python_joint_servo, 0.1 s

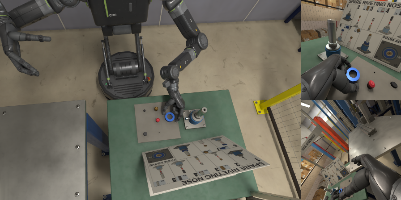R joints 39 71 14 122 -88 66 -85, 431 -285 386, 35 91 -24, 91 -39 -13, 96, tips 15 -12 123, 21 106 124, 4 106 125, -13 107 122, -28 104 102. L joints 46 36 -48 106 8 -74 116, 609 177 21, 55 -44 -71, -63 -77 -1, 39, tips 15 -10 125, 15 -84 126, 7 -44 74, -10 -40 66, -21 -39 59. Torso joints 246. Base. Camera 825 -33 911, -33 13 -93, 17 98 7
right.servo_j([0.678, 1.232, 0.243, 2.121, -1.541, 1.158, -1.481])
right.gripper.move(0.096)
right.move_thumb(0.015, -0.012, 0.123)
right.move_index(0.021, 0.106, 0.124)
right.move_middle(0.004, 0.106, 0.125)
right.move_ring(-0.013, 0.107, 0.122)
right.move_little(-0.028, 0.104, 0.102)
left.servo_j([0.804, 0.631, -0.836, 1.843, 0.141, -1.292, 2.029])
left.gripper.move(0.039)
left.move_thumb(0.015, -0.010, 0.125)
left.move_index(0.015, -0.084, 0.126)
left.move_middle(0.007, -0.044, 0.074)
left.move_ring(-0.010, -0.040, 0.066)
left.move_little(-0.021, -0.039, 0.059)
torso.move(0.246)
base.move(0.000, 0.000, 0.000)

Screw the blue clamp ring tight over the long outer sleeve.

left.servo_j([0.805, 0.630, -0.836, 1.842, 0.141, -1.292, 2.028])
left.gripper.move(0.036)
left.move_thumb(0.015, -0.014, 0.125)
left.move_index(0.015, -0.080, 0.126)
left.move_middle(0.007, -0.044, 0.073)
